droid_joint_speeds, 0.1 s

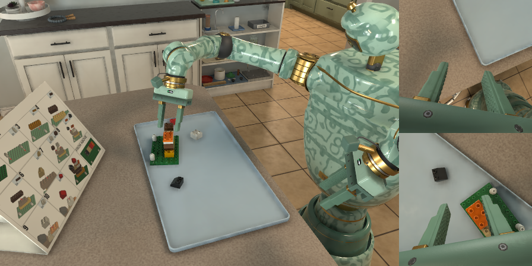R joints 114 52 -92 88 -107 90 -30, 600 -272 154, 31 25 -92, 64 -77 0, 47. L joints 77 60 -37 134 -125 110 -12, 427 195 187, 40 -41 -82, -71 -71 0, 50. Torso joints 283. Base. Camera 923 513 707, -40 -72 -57, -88 48 0

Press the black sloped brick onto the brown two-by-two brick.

[0.01, -0.13, -0.04, 0.18, -0.37, 0.01, 1.01, 0.57, 0.00, 0.00, 0.00, 0.01, 0.00, 0.00, 0.00, 0.54, 0.000, 0.000, 0.000, 0.00]
